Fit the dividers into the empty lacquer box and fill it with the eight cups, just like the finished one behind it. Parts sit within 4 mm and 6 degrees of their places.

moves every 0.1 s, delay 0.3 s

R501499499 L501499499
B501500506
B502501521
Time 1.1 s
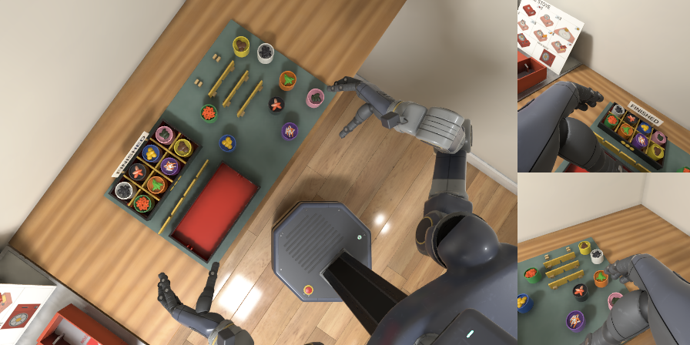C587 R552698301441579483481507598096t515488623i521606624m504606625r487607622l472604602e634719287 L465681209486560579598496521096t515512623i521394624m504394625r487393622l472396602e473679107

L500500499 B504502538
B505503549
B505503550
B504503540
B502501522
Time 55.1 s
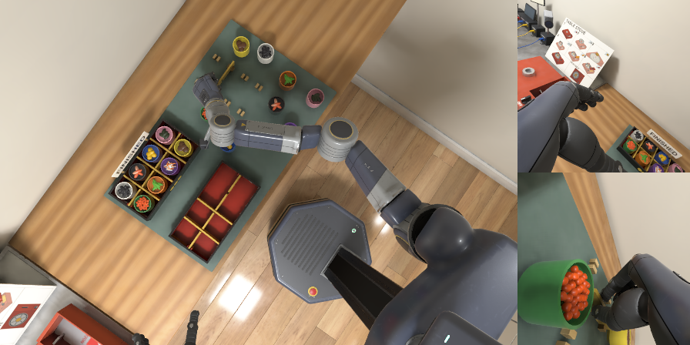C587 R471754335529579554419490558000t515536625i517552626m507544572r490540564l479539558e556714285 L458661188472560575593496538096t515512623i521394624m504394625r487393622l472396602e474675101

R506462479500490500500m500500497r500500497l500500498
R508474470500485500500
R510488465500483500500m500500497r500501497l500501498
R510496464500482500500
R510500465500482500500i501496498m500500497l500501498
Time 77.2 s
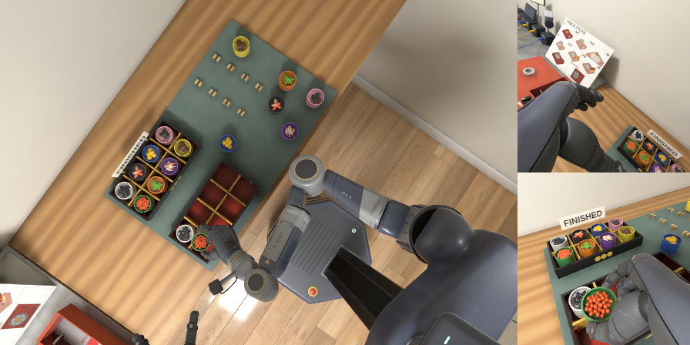C587 R463735215436576488481500598031t514514624i515576625m507545563r490543556l478542551e537717262 L458661187472560575592496538096t515512623i521394624m504394625r487393622l472396602e474674101

hold
hold
hold
hold
hold
R502499501
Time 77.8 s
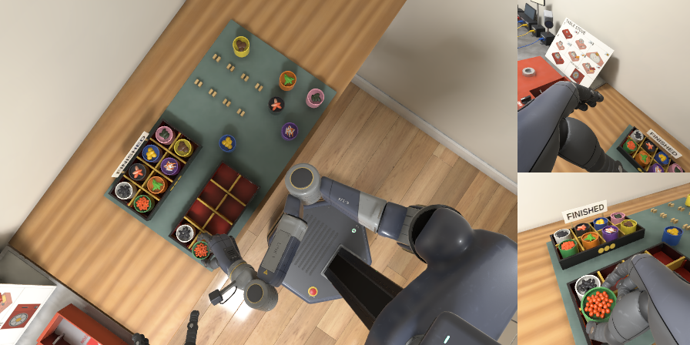C587 R463737211436576488482500598031t514514624i515576625m507545563r490543556l478542551e535718256 L458661188472560575593496538096t515512623i521394624m504394625r487393622l472396602e474674102

hold
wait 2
R501508501499500500500
R501517502
R501521502t502513498
R501520501e505507501
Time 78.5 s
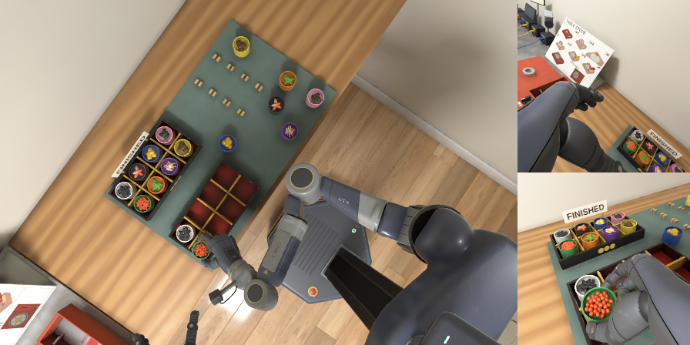C587 R463737211436576488482500598031t514514624i515576625m507545563r490543556l478542551e535718257 L458661187472560575593496538096t515512623i521394624m504394625r487393622l472396602e474675101

R502518500e504506501
R502514500e503505500
hold
R501501500
hold
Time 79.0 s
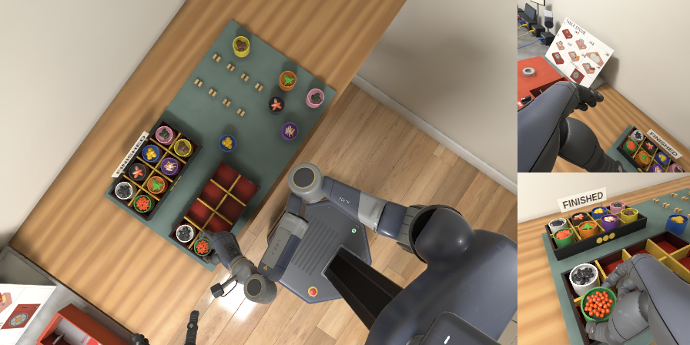C587 R463748212436576488482501598031t515515624i515576625m507545563r490543556l478542551e538723257 L458661187472560575593496538096t515512623i521394624m504394625r487393622l472396602e474674101

hold
Rt500509499i501491499
R501499500t500503500i500497500
Rt500499500i500501500
R501497500t500498500i500502500
R502488502t500497500i500503500
R505478507t500496500i500504500
R512477522t500496500i500506500m500499505r500498504l500498504
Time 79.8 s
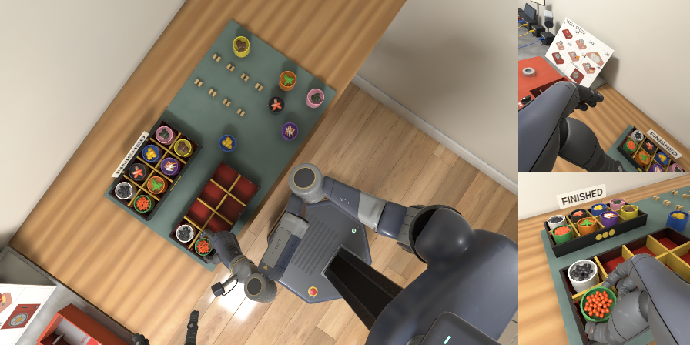C587 R463749212436576488482501598033t515513624i515577625m507545563r490543556l478542551e538723257 L458661187472560575593496538096t515512623i521394624m504394625r487393622l472396602e474675101

R520483538t500498500m500499506r500499503l500499503e518498533
R524491546i500503500m500500506r500498506l501498506e527501540
R525496549m500500506l501500503e534505539
R526499548500501500500m500499505r500500504l500500503e539507536
R526499548r500500502l500500502e543505534
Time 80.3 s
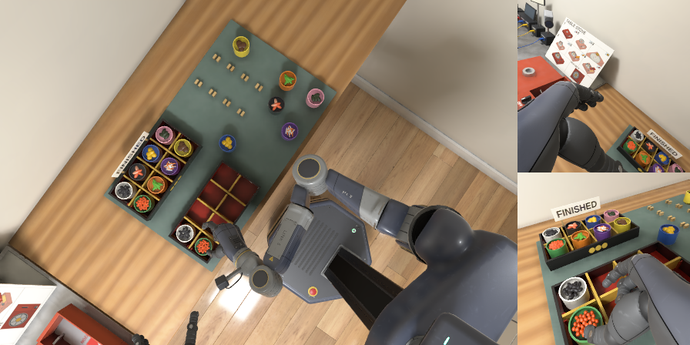C587 R467741220436576487482501598040t515509624i515583625m507544567r490542559l478540553e542722265 L458661187472560575593496538096t515512623i521394624m504394625r487393622l472396602e474674101

R525499548r500500502e546503531
R525500548501500499500m500500501r500500502e549502528
R526500549r500500502l501500501e552500524
R526500549r500499501e556498520
R525499549500501500500r500499501e556497515
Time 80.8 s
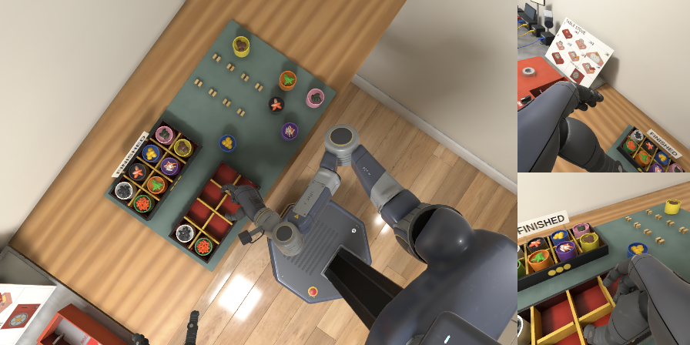C587 R481740247436576488482501598040t515509624i515584625m507543573r490541564l478540558e564724284 L458661187472560575593496538096t515512623i521394624m504394625r487393622l472396602e474675101

R525499548e556496510
R526500549e556494505
R526500549500501499500e554493501
R525499549e550491498
R525499549e546489495
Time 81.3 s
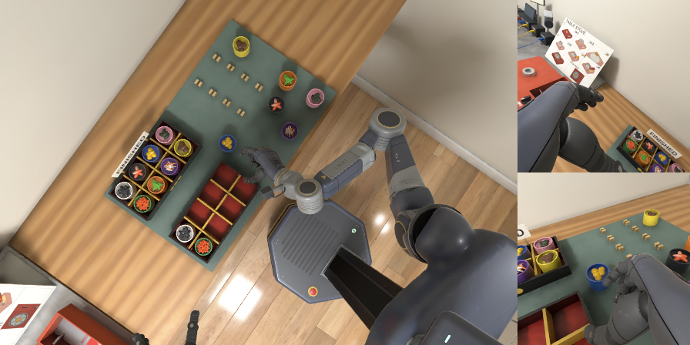C587 R495740273436576488483500598040t515509624i515584625m507543574r490540566l479540559e595724294 L458661188472560575593496538096t515512623i521394624m504394625r487393622l472396602e474675101

R525500548e542489493
R525500548501500500500e537488492
R525503547e532489491
R523508543e525491491
R517513531
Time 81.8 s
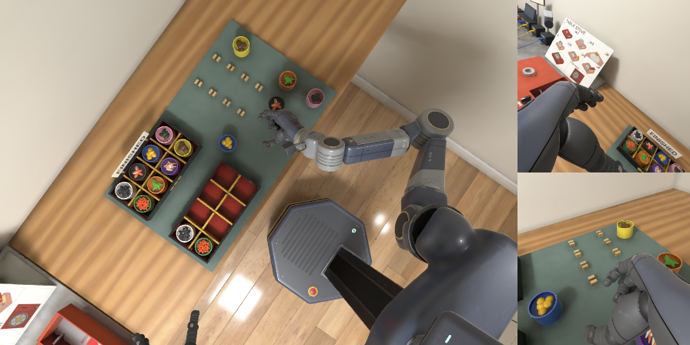C587 R509740299437577489483501599040t515509624i515584625m507543574r490540566l479540559e622719291 L458661188472560575593496538096t515512623i521394624m504394625r487393622l472396602e474675101

R510516517500501499500
R504511507
R501503501
hold
hold
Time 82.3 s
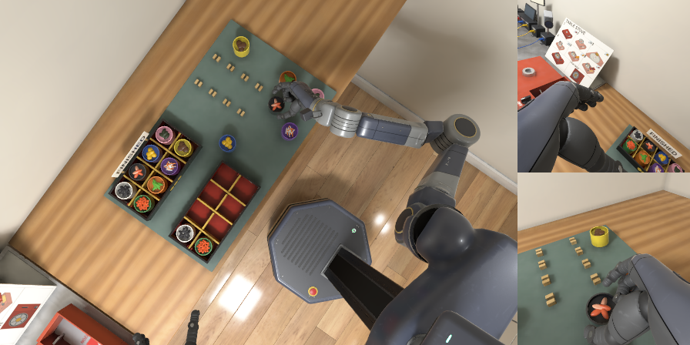C587 R519746319438577489484500599040t515509624i515584625m507543574r490540566l479540559e634716287 L458661188472560575593496538096t515512623i521394624m504394625r487393622l472396602e474675101

hold
hold
R500499499
hold
R500499499
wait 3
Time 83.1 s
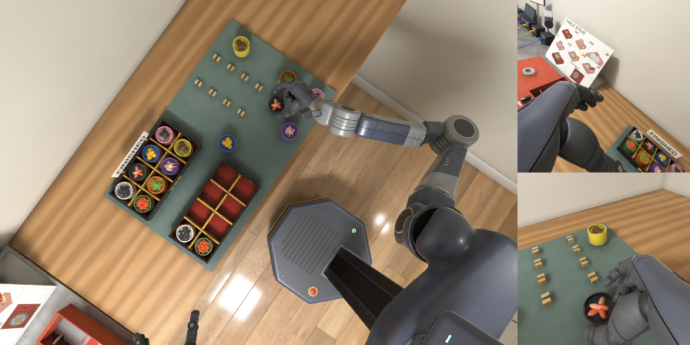C587 R519747319438578490484500599040t515509624i515584625m507543574r490540566l479540559e633716287 L458661188472560575593496538096t515512623i521394624m504394625r487393622l472396602e474675101

R500507499t500505500i500495500
R500513499
R501510500t500505500i500495500
R501504500t500504500i500495500
Ri500495500
Rt500499500i500499500
Rt500504500i501496500m500500499r500500499
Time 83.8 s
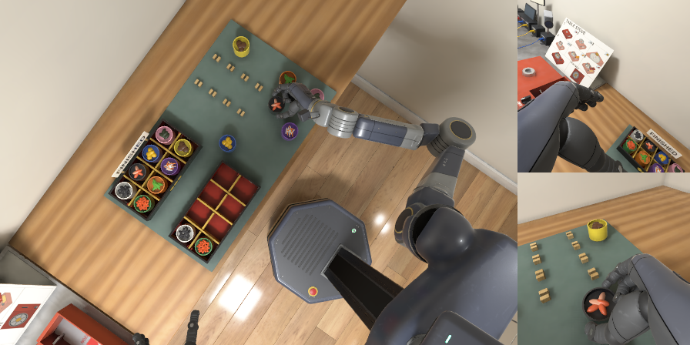C587 R519750319438578490484500599033t515513624i515580625m507543574r490540566l479540559e633719285 L458661188472560575593496538096t515512623i521394624m504394625r487393622l472396602e474675101

R501498499t500509499i501491499m500500497r500500497l500500498
R501488499t500512499i501489499
R500476498m500500497r500500497l501500497e499485509
R494466490t501513499i501487498m500500497r500500497e493481514
R488462481m500500497r500500497l501501498e486483516
R480471469m500500497r500500497l500500498e476491516
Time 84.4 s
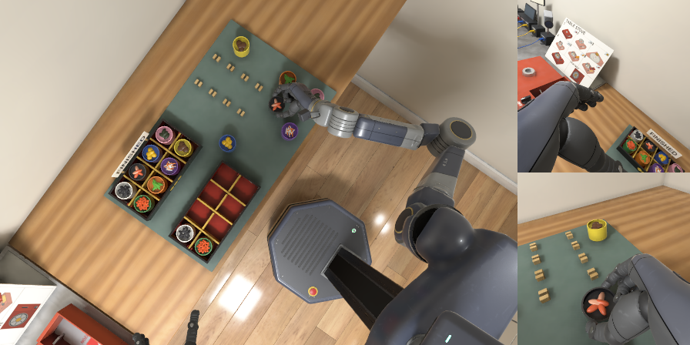C587 R519749319438578490484500599030t515515624i515577626m507543572r490540564l479540557e633718286 L458661188472560575593496538096t515512623i521394624m504394625r487393622l472396602e474675101

R473484460500499501500t502512498m500500497r500500497l500500498e466499515
R470493456e459503514
R470498455m500500497r500501498l500501498e454504512
R470499455e449504509
R470500455e446503506
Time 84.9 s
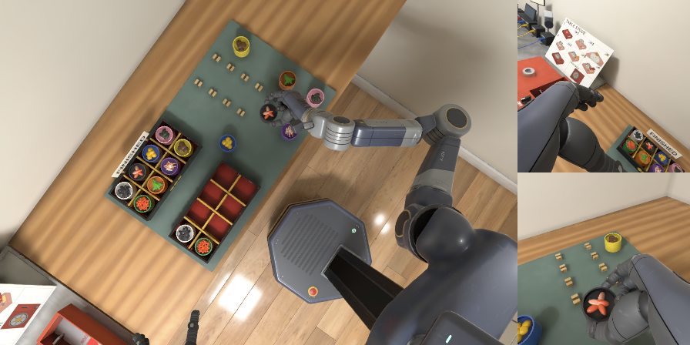C587 R510734307437577489484500599030t515515625i515577626m507543567r490540559l479540554e624712294 L458661188472560575593496538096t515512623i521394624m504394625r487393622l472396602e474675101

R470500455m500501498r499501499l500501499e444502502
R471499455e443501497
R471499455500499500500e443499492
R470499455m500501500r500501499l500500499e443498488
R470499456e444498483
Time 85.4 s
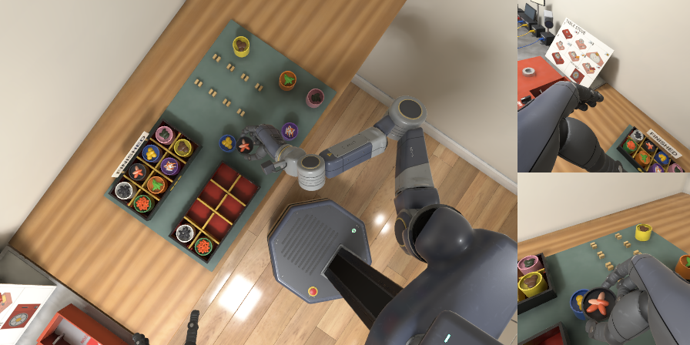C587 R493734283437577489483500599030t515515624i515577626m507544564r490541557l478541552e596713299 L458661188472560575593496538096t515512623i521394624m504394625r487393622l472396602e474675101

R471499456e446496478
R471499455e450496475
R471499455e453496471
R472501457e458497469
R474503460500499500500e464497469
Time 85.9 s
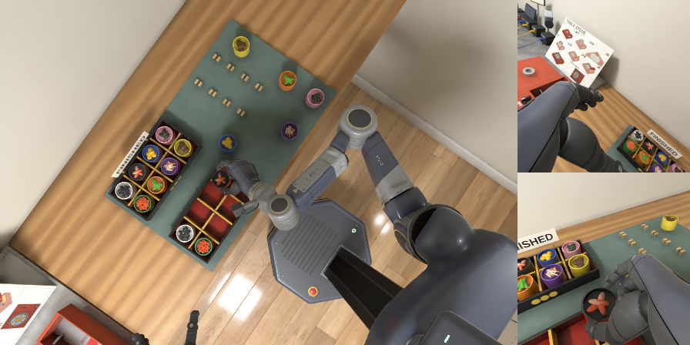C587 R476734259438577489483500598031t515515624i515577626m507545563r490542556l478542551e565712292 L458661188472560575592496538096t515512623i521394624m504394625r487393622l472396602e474675101

R480507469e475499475
R488509480
R495507491
hold
hold
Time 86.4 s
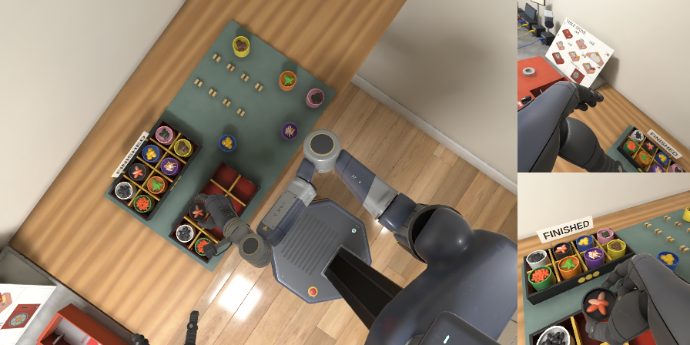C587 R460736237438578489482500598031t515515624i515577626m507545563r490542556l478542551e544711276 L458661187472560575592496538096t515512623i521394624m504394625r487393622l472396602e474675101

hold
hold
hold
R502499501
R503499501
hold
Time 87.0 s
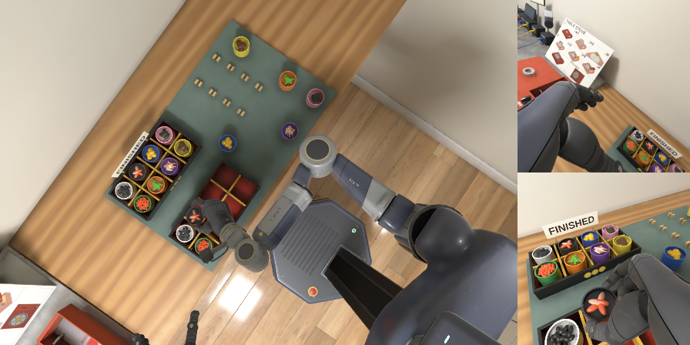C587 R459738235438577488482500598031t515515624i515577626m507545563r490542556l478542551e542712274 L458661187472560575593496538096t515512623i521394624m504394625r487393622l472396602e474675101

hold
hold
R501508500
R501516500501500501500
R502520501
R502519501e503506500
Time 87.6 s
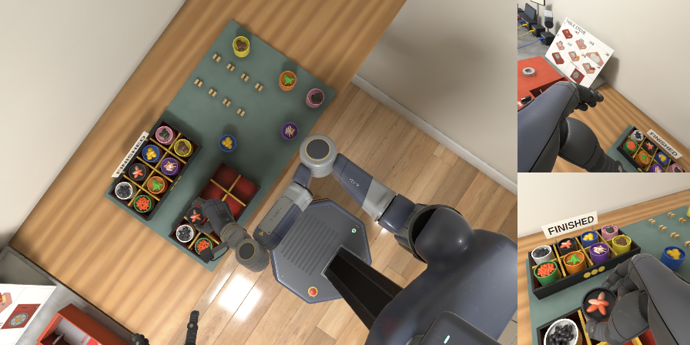C587 R459738235438577488482500598031t515515624i515577626m507545563r490542556l478542551e543712274 L458661187472560575593496538096t515512623i521394624m504394625r487393622l472396602e474675101

R501517501
R501513501
R502507500
hold
hold
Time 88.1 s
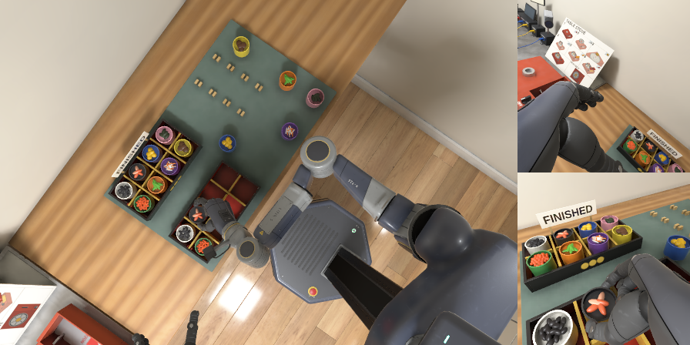C587 R459747235437577489482499598031t515515624i515577626m507545563r490542556l478542551e544716274 L458661187472560575593496538096t515512623i521394624m504394625r487393622l472396602e474675101

hold
Rt500506499i501494499
R501499500t499500500i499500500
Rt500498500i500501500
R501497501t500497500i500502500
R503487503t500496500i500503500
R506477507t500495500i500507500m500499503r500499502l500499501
R515478521i500505500m500499507r500497503l501497503e513491519
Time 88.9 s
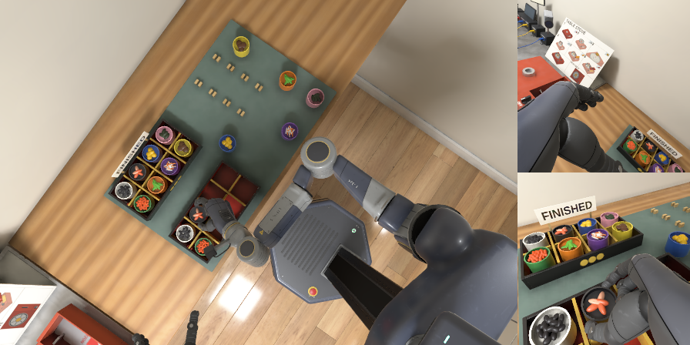C587 R459749235437577489482499598034t516513624i515579626m507545563r490542556l478542551e545717274 L458661187472560575593496538096t515512623i521394624m504394625r487393622l472396602e474675101

R525485536t499499500m500498507r500499506l501498505e528495530
R530491545t499500500m500500506r500500504e539500534
R531497547m500500505r500500503e545502532
R531499547r500500502l500500502e549502528
R531500546500501500500r500500502e552501524
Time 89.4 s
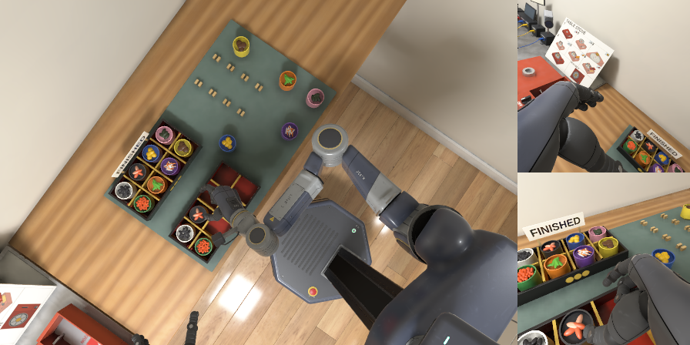C587 R467740247437577489482499598040t515509624i515585626m507543570r490540561l479539555e551714282 L458661187472560575593496538096t515512623i521394624m504394625r487393622l472396602e474675101

R531499546r500500502l500500502e554500520
R531499546r500500502e556499516
R531500547r500500502l501500502e557497511
R531500547e556495506
R531499547e555494502
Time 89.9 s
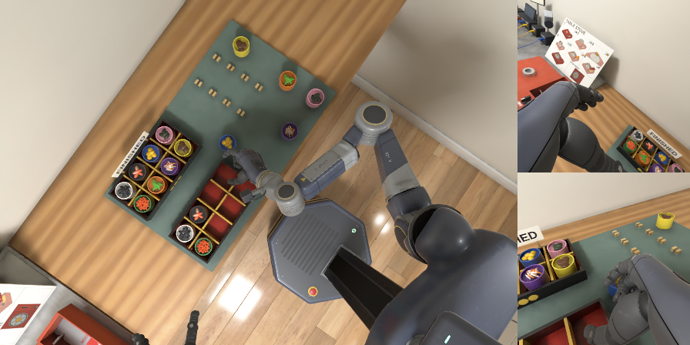C587 R483740272437577489482499598040t515509624i515585626m507544574r490540564l478539558e579715296 L458661188472560575593496538096t515512623i521394624m504394625r487393622l472396602e474675101

R532499546e553493498
R531500546e550491495
R531500546500501500500e545490492
R531499547e540488491
R531499546e536485491
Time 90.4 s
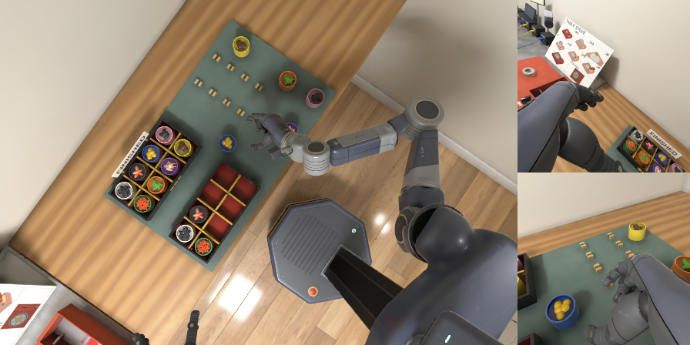C587 R501740297437577489482499598040t515509624i515585626m507544574r490540566l479539559e610712298 L458661188472560575593496538096t515512623i521394624m504394625r487393622l472396602e474675101

R531499546
R531500546
R530504545e521485492
R528508541e514484495
R520512530e509494496
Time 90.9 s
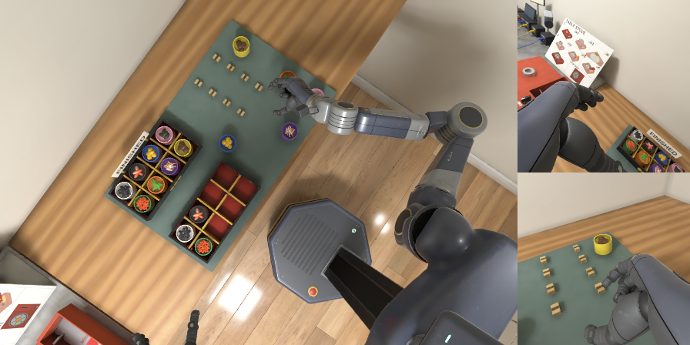C587 R518740322437577490483499599040t515509624i515585626m507544574r490540566l479539559e631705292 L458661188472560575593496538096t515512623i521394624m504394625r487393622l472396602e474675101

R512516517499501500500
R505511507
hold
hold
hold
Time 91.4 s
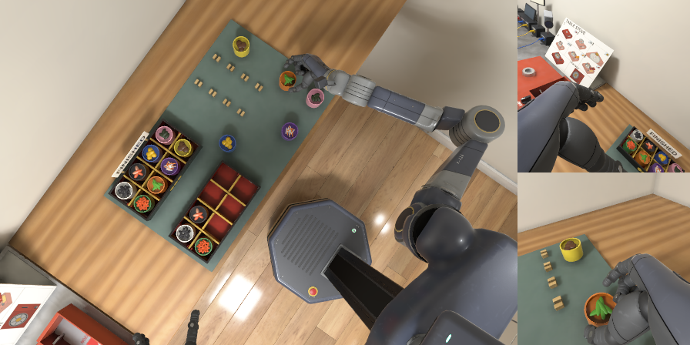C587 R529746339437577489484500599040t515509624i515585626m507544574r490540566l479539559e639701289 L458661188472560575593496538096t515512623i521394624m504394625r487393622l472396602e474675101

hold
hold
R500500498
hold
R500499498
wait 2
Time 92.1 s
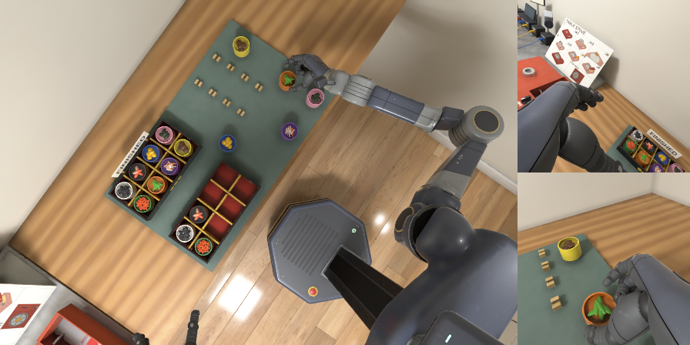C587 R529747339437577489484500599040t515509624i515585626m507544574r490540566l479539559e639701289 L458661188472560575593496538096t515512623i521394624m504394625r487393622l472396602e474675101

R500506500t500505500i500496500
R500512500
R500510499i500495500
R500504499t500504500i500495500
Ri500495500
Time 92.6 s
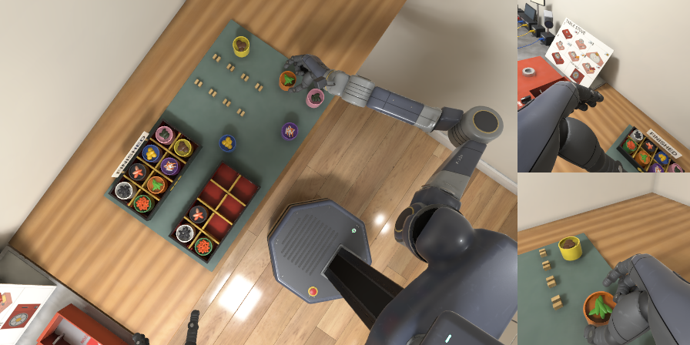C587 R528748338437577490484500599039t515510624i515584626m507544574r490540566l479539559e638702289 L458661188472560575593496538096t515512623i521394624m504394625r487393622l472396602e474675101

Rt500504500i500495500
Rt500503500
R501498499t501507500i501492499m500500498r500500498l500500498
R501488499t501511499i501489498m500500497r500500497
R500475498m500500497l501500497e501483504
R496465490t501514498i501488498m500500497r500500497e501478505
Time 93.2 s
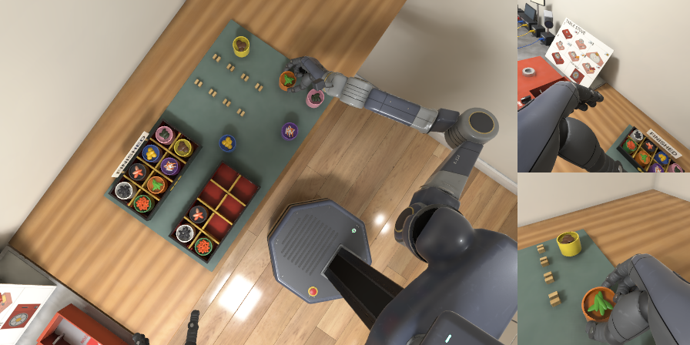C587 R528751338437577489484500599031t515514624i515577626m507544574r490540566l479539559e638705288 L458661188472560575593496538096t515512623i521394624m504394625r487393622l472396602e474675101

R491462479m500500497r500500497l501501498e498482505
R485471465501499500500m500500497l500500498e494492505
R480484456t501512498m500500497r500500497l500500498e490504506
R478494452e484510508
R478498451m500500497r500501497l500501498e479510510
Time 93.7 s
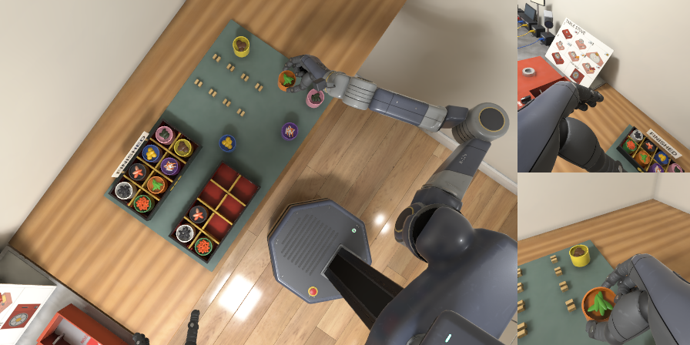C587 R525736333437577490484500599030t515515624i515576625m507544569r490540561l479540555e638697290 L458661188472560575593496538096t515512623i521394624m504394625r487393622l472396602e474675101

R478500451e474511511
R478500450t501513498m500500497l500501498e468511512
R478499450m500501498r500501498e462511512
R478499451e457509512
R478499451e452506511
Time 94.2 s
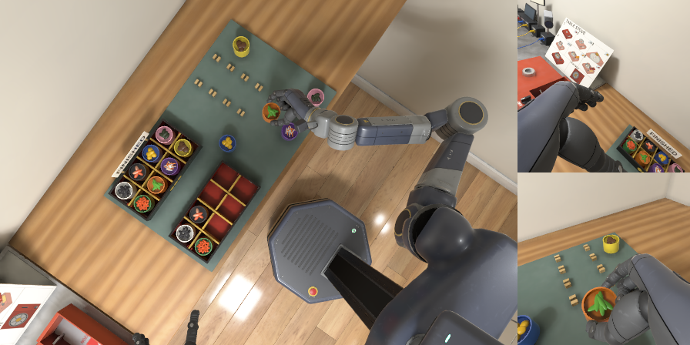C587 R513734307437577490484499599030t515515624i515576625m507544565r490541558l479540552e629701295 L458661188472560575593496538096t515512623i521394624m504394625r487393622l472396602e474675101

R478500450499499500500r499502499l500501499e447507507
R478500451e443507502
R478500451e439505498
R478499451e437504492
R478499451e438504486
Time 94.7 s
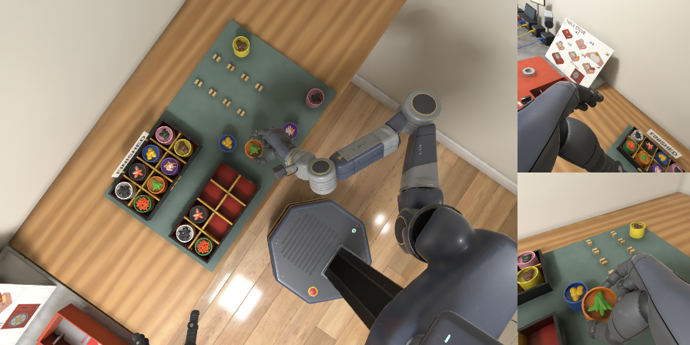C587 R500734280437577489483500599030t515515624i515576625m507545563r490543556l478541551e605706301 L458661188472560575592496538096t515512623i521394624m504394625r487393622l472396602e474675101

R479499451500499500500e439502479
R479499451e442502475
R479499451e445502469
R479500451e449500465
R479502452e455500464
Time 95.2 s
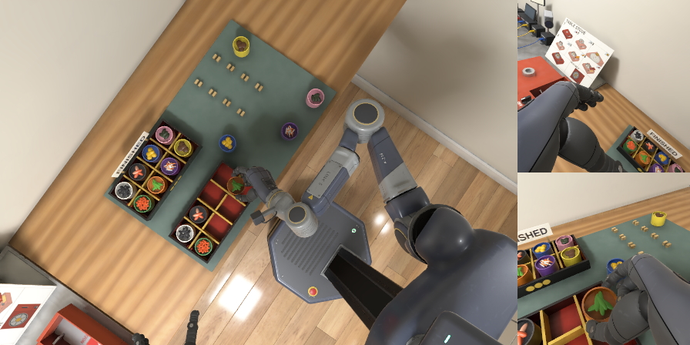C587 R487734254437577489483500598030t515515624i515576625m507545563r490543555l478542550e571708296 L458661188472560575592496538096t515512623i521394624m504394625r487393622l472396602e474675101

R481503455t500512498e462501463
R486507466e475502472
R492510478
R497507490
hold
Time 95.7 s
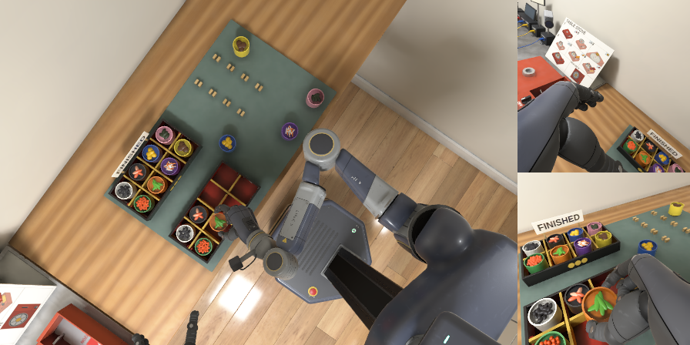C587 R475735229437577489482500598030t515515624i515576625m507545563r490543555l478542550e544709278 L458661187472560575592496538096t515512623i521394624m504394625r487393622l472396602e474675101

hold
hold
hold
hold
hold
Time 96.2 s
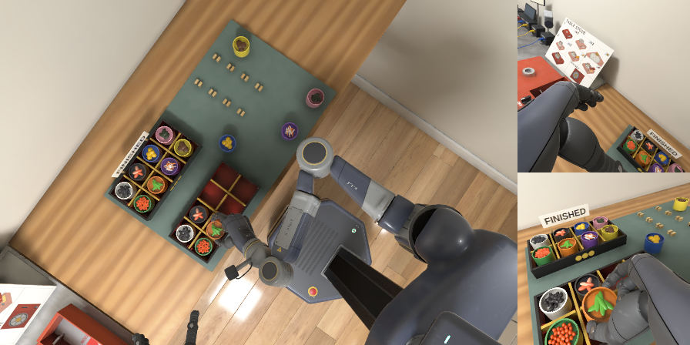C587 R473738225437577488482500598030t514515624i515576625m507545563r490543555l478542550e541710273 L458661188472560575593496538096t515512623i521394624m504394625r487393622l472396602e474674101

R502499501
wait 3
R501508501
R500517501
R500520501
R501520501e503507499
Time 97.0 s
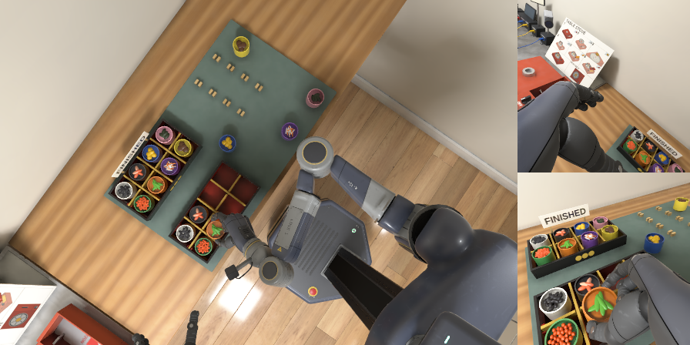C587 R473738225437577488482500598030t514515624i515576625m507545563r490543555l478542550e541710273 L458661187472560575593496538096t515512623i521394624m504394625r487393622l472396602e474675101

R501517500500500500500e502505500
R502514500e502505499
R502507500
hold
hold
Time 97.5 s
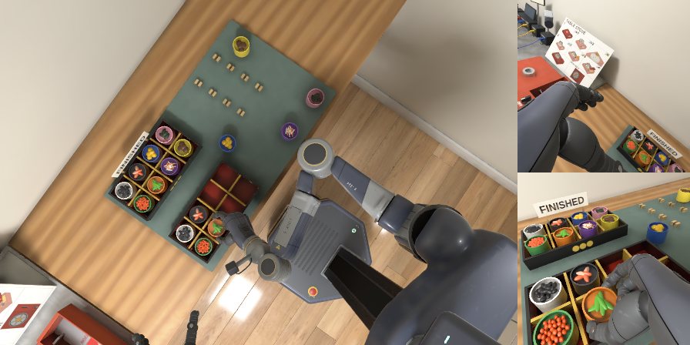C587 R472748225437577489482500598030t514515624i515576625m507545563r490543555l478542550e543714273 L458661187472560575593496538096t515512623i521394624m504394625r487393622l472396602e474675101

hold
Rt500506500i501494500
R501500500t499500500i500500501
Rt500499500i500501500
R501498501t500497500i500502500
R501487503t500496500i500503499
R502477509500501500500t500494500i500506500m500499503r500499502l500499501
R505478525500503500500t500496500m500500506r501496504l501498505e509489517
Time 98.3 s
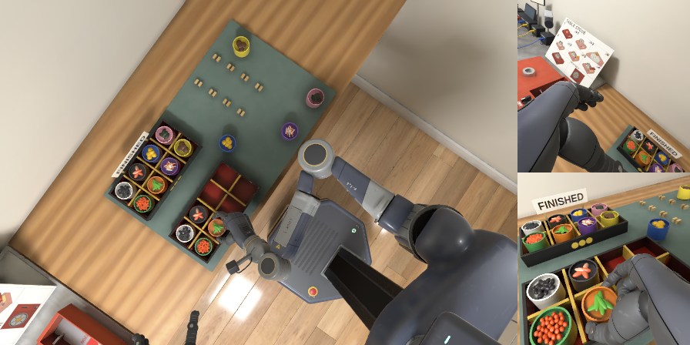C587 R473749225437577488482500598033t515514624i515578626m507545563r490543555l478542550e543715273 L458661187472560575593496538096t515512623i521394624m504394625r487393622l472396602e474675101

R507484543500506500500t500499500m500500506r500499505l500499504e519491526
R508491553500507500500m500500506r500499503l501498504e527495529
R508496555500507500500m500499505r500501504l501499504e531497528
R507498555500507501500m499499504r500500504l501499504e533498526
R507499554500507501500l500501503e533498523
